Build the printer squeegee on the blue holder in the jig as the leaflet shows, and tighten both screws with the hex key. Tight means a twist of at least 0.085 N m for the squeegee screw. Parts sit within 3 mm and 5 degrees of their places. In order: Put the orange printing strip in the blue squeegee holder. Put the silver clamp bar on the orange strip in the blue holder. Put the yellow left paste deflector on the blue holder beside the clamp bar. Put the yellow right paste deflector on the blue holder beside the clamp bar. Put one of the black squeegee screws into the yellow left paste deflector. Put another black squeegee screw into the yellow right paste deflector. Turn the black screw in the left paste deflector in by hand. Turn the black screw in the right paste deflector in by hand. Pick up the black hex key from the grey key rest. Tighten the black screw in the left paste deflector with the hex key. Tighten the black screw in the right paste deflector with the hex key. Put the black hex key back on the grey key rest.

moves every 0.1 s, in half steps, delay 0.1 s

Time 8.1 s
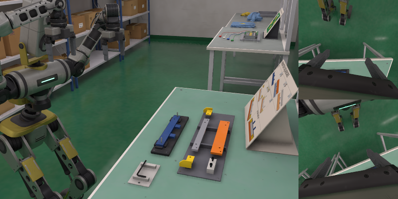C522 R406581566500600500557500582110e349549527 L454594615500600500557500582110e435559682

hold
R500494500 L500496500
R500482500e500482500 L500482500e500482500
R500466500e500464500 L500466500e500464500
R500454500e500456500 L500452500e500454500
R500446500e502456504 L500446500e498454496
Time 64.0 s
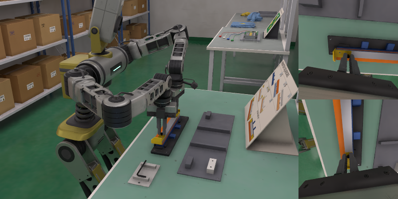C522 R507649524500600500596500472009e471596461 L524649571500600500443500418009e534572638

R498502496500620500500 L500500500500620500500
R497502498500620500500 L500500500500620500500
R497502498499620502500 L500500500500620500500e502510504
R497502498499620502500e502496501 L500502500500620500500
R497502498499622502500 L500502500499620502500
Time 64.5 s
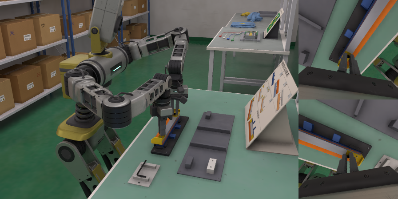C522 R507649523501600500518500402009e471596461 L524649571500600501401500514009e535575639

R497502498499622502500 L500502500499620502500
R497502500499620502500 L500502500500620500500e502506501
R497502500499620502500 L500502500500622500500
R497502500499620502500 L500502500500622500500
R497502500500620500500 L500502500500620500500
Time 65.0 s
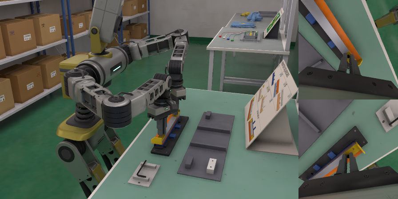C522 R507649523500600500420500440009e471596461 L524649571500600500470500595009e535577640

R497502500500620500500e500496500 L500502500500620500500e502506501
R499502502500612500500 L500502500500612500500
R499502502500570500500 L500502500500570500500
R500502500502526501500 L500502500500526500500
hold
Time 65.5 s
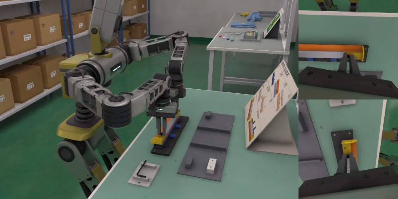C522 R507649523501600499403501522009e471596461 L524649571500600500553500585009e536580640

hold
R500502500500498500510 L499502502502500501508
R500502500500498500508
L500500500
hold
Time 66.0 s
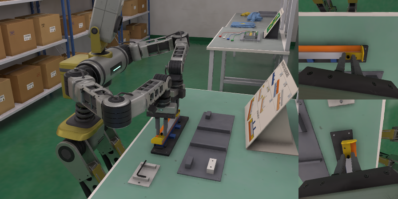C522 R507649523500600500403500523017e471596461 L524649571500600501554500584017e536580640

R500500500500492500500 L501500498498490499500
R500500500500452500500 L500500500498450499500
R500500500500406500500 L500500500500408500500
R500500500500384500500 L500500500500386500500e498490496
R500500500500380500500 L500500500500382500500
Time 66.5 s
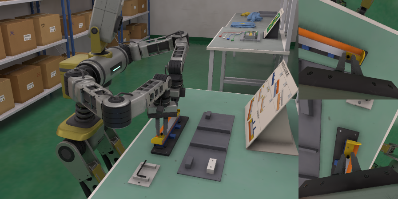C522 R507649523500600500403500477017e471596461 L524649571500600500511500599017e536580640

R500498500500380500500 L500498500500382500500e497486498
R500498500500380500500e500492500 L500500500500382500500
R500500500500380500500 L500500500500382500500
R500500500500380500500 L500500500500382500500
R500500500500382500500 L500500500500382500500e497484498
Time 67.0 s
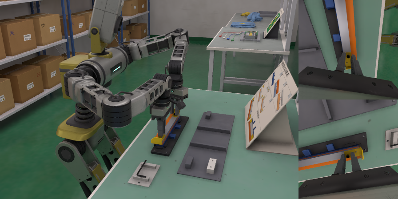C522 R507649523500600500477500403017e471595461 L524649571500600500416500555017e535577640

R500500500500382500500 L500500500500382500500
R500500500500380500500 L500500500500382500500
R500500500502380501500 L500500500500382500500
R500500500502380501500e498492499 L500500500500382500500
R500500500500380500500 L500500500500382500500
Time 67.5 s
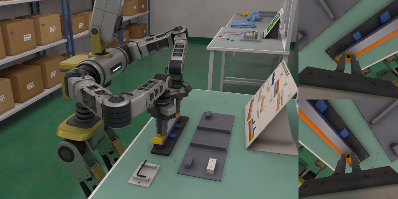C522 R507649523500600500577500436017e471596461 L524649571500600500413500451017e534574639

R500500500500380500500 L500500500501382498500e496482495
R500500500500380500500 L500500500501380498500
R500500500500382500500 L500500500500380500500e495480494
R500500500500382500500 L500500500500382500500
R500500500500380500500 L500500500500382500500
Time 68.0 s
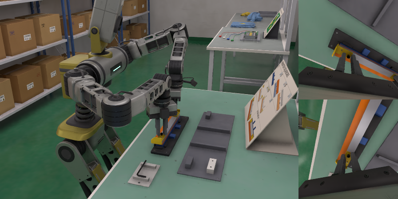C522 R507649523500600500592500540017e471595461 L524649571500600500504500400017e533570638

R500500500500380500500 L500500500500382500500
R500500500500380500500 L500500500500382500500e493480492
R500500500500388500500 L500500500500390500500
R500500500499430502500 L500500500500430500500
R500500500499474502490 L500500500500474500490
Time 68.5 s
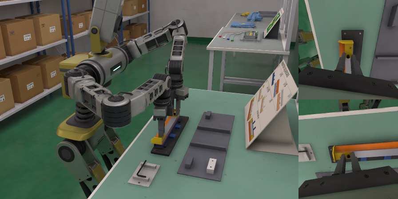C522 R507649523501600500512500599017e471595461 L524649571500600500588500452017e532565636

hold
hold
hold
R500500500500508500500 L500500500500508500500
R500500500500550500497 L500500500500550500497
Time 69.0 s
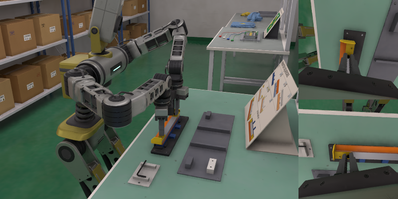C522 R507649523500600500507500600009e471595461 L524649571500600500590500456009e532565636

R500500500500594500500e500494497 L500500500500594500500
R501500498500616500500 L500500500500616500500e505516504
R501500498500620500500 L500500500500620500500
R500500497500620500500 L500500500500620500500
R500500497498620499500 L500500500500618500500
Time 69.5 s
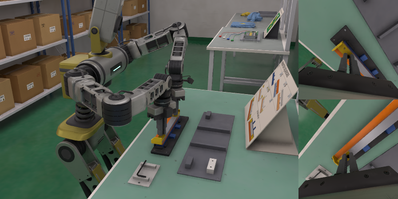C522 R507649523500600500583500556009e471594461 L524649571500600500521500402008e533568637

R500500497498620499500 L500500500500620500500e503512502
R500500497498620499500 L500500500500620500500
R498500499500620500500 L500500500500620500500
R498500499500620500500 L499500502500620500500
R498500499500620500500 L499500502500620500500e502510504
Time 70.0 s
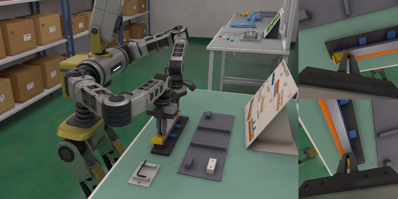C522 R507649524500600500587500451009e471596461 L524649570500600500422500438008e534572639

R500500497499620502500 L499500502500618500500
R500500497499618502500e502494501 L502500501500618500500
R500500497497618500500 L502500501500620500500
R498500499498620499500 L502500501502620501500
R498500499500620500500 L500500503500620500500e500504503
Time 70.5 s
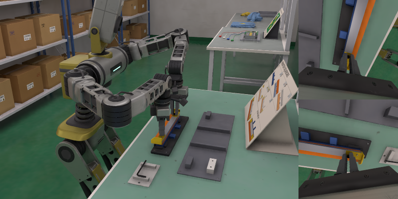C522 R507649523500600500496500400009e471595461 L524649570500600500409500542008e535576640

R498500499500620500500 L502500501500620500500
R498500499499620502500 L502500501501620498500
R498500499499620502500 L502500501501620498500
R498500499499620502500e502498501 L502500501500618500500
R500500500499620502500 L502500501500618500500
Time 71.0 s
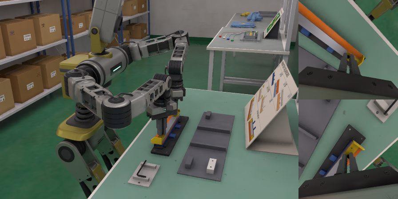C522 R507649523500600500409500460009e471596461 L524649571500600500497500600008e535579640

R500500500500612500500 L502500501500612500500e500502500
R500500500500570500500 L502500501500572500500
R501500498500526500500
hold
hold
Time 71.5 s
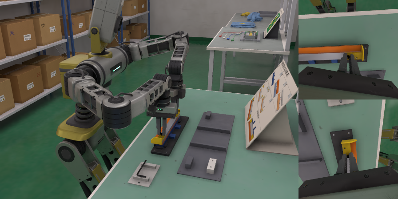C522 R507649523500600500403500523009e471596461 L524649571499600500558500582008e536580640

R500500500499498502508 L500500500501500498508
hold
R500500500 L500500500500498500500
hold
R500500500500492497500 L500500500500492500500
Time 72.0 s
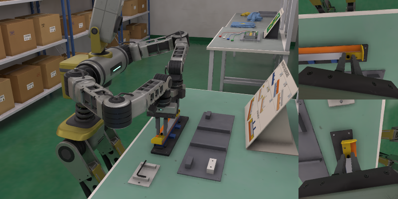C522 R507649523499600500403500523017e471596461 L524649571500600500558500582016e536580640

R500500500501452498500 L500500500500452500500
R500500500500408500500 L500500500500406500500
R500500500500386500500e500494500 L501500498500384500500
R500500500500380500500 L500500500500380500500
R500500500500380500500 L500500500500380500500e497484498
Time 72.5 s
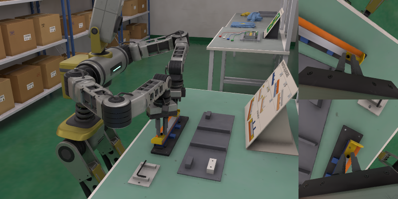C522 R507649523500600500410500457017e471596461 L524649571500600500493500600016e536579640

R500500500500380500500 L500500500500380500500
R500500500500380500500 L500500500500380500500
R500500500500380500500 L500500500500380500500
R500500500500380500500e500494500 L500500500501380498500e498486496
R500500500500380500500 L500500500501382498500
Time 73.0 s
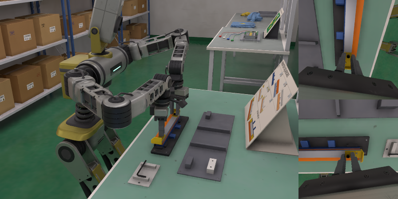C522 R507649523500600500499500400017e471596461 L524649571500600500408499538016e535577640

R500500500500380500500 L498500499500382500500
R500500500500380500500 L498500499500380500500e497486498
R500500500500380500500 L500500500500380500500
R498498499500382500500 L500500500500380500500
R500500500500382500500 L500500500500380500500
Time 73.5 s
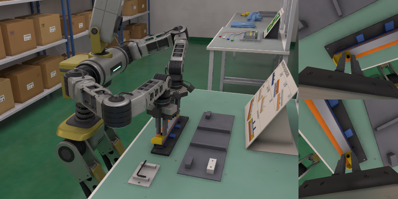C522 R507649523500600500589500454017e471596461 L524649571500600500424500435016e534573639

R500500500500380500500e500494500 L500500500501380498500e496484495
R500500500500380500500 L500500500501380498500
R500500500500380500500 L500498500500380500500e494480495
R500500500499380502500 L500500500500380500500
R500498500499380502500 L500500500500380500500
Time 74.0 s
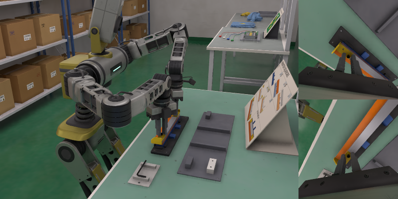C522 R507649523501600500581500559017e471595461 L524649571500600500525500403016e533569638

R500498500502380501500 L500500500500380500500
R500500500502388501500e498496499 L500500500500390500500e493480492
R500502500500430500500 L500500500500430500500
R500500500500474500490 L500500500500474500490
hold
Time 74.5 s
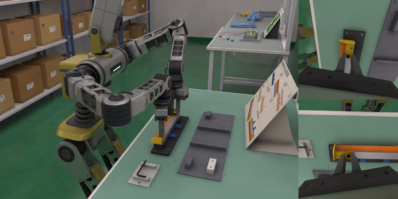C522 R507649523500600500507500600017e471595461 L524649571500600500590500456016e532565636

hold
hold
R501500498498510499497 L500500500500508500497
R501500498498550499500 L500500500500550500500
R501500498500594500497 L500500500500594500500
R501500498500616500497 L500500500500614500497
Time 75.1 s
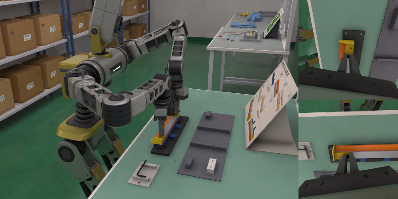C522 R507649523500600500521500598009e471595461 L524649571500600500582500443009e532566636

R501500498500620500497 L500500500500618500497
R500500497498622499497e500494500 L500500500500620500497e504510505
R500500497497622500497 L500500500500620500497
R500500497499620502500 L500500500500620500497
R500500497500620500500 L500500500500620500497
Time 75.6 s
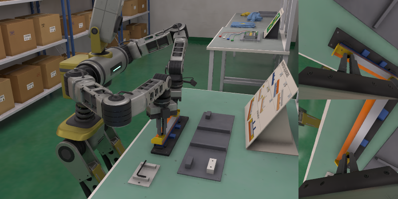C522 R507649524500600500596500527009e471595461 L524649571500600500488500401009e533570638

R500500497498622499500 L500500500500620500497
R500500497497622500497e500496500 L500500500500620500497e502508504
R498500499499622502497 L500500500500618500497
R498500499500620500497 L500500500500618500497
R498500499500620500497 L500500500500620500497
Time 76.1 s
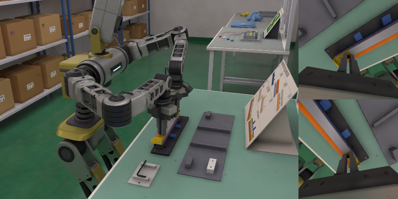C522 R507649524500600500567500426009e471595461 L524649571500600500406500466009e534574639

R498500499497620500497 L500500500500620500497e502508504
R498500499499620502497 L500500500500620500497
R498500499500620500500e500494500 L500500500500620500497
R498500499500620500500 L500500500500620500497
R498500499500620500500 L500500500500620500497e502506501
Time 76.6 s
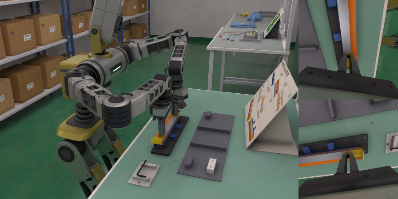C522 R507649523500600500463500407009e471596461 L524649571500600500427500569009e535577640

R498500499499620502497 L500500500502620501497
R498500499499620502497 L500500500502620501497
R500500500500620500500 L500500500500620500500
R500500500500612500500 L500500500500610500500e500504503
R500500500500570500497 L500500500500570500500
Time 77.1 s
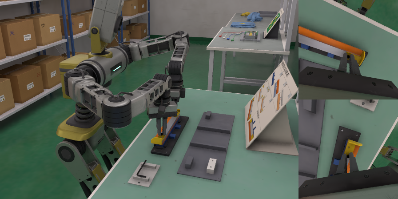C522 R507649523500600500400500492009e471596461 L524649571500600500529500596009e536580640

R500500500500526500497 L500500500500526500497
R500500500500504500497 L500500500500504500497
R500500500500500500497 L500500500500500500497
R500500500500498500508 L500500500500500500508
hold
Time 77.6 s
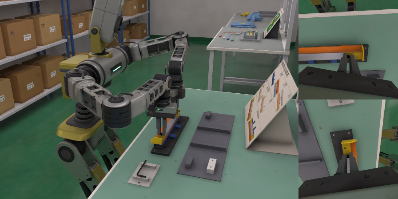C522 R507649523500600500403500523009e471596461 L524649571500600500557500582009e536580640

hold
hold
R500500500500492500500 L500500500500492500500
R500500500500452500500 L500500500500450500500
R500500500500406500500 L500500500500406500500
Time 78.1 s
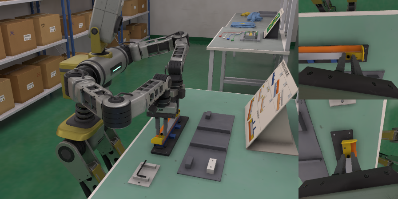C522 R507649523500600500401500516017e471596461 L524649571500600500552500585017e536580640

R500500500500384500500e502494501 L500500500500386500500e498490499
R500500500500382500500 L500500500500382500500
R500500500500382500500 L500500500500380500500
R500500500500380500500 L500500500500380500500e498488499
R500500500500380500500 L500500500500380500500
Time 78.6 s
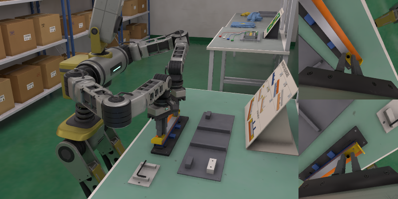C522 R507649523500600500437500422017e471596461 L524649571500600500451500587017e535579640

R500500500500380500500 L500500500500380500500
R500500500500380500500 L500500500500380500500e497488498
R500500500500380500500 L500500500500382500500
R500500500500380500500e500492500 L500500500500382500500
R500500500500380500500 L500500500501380498500
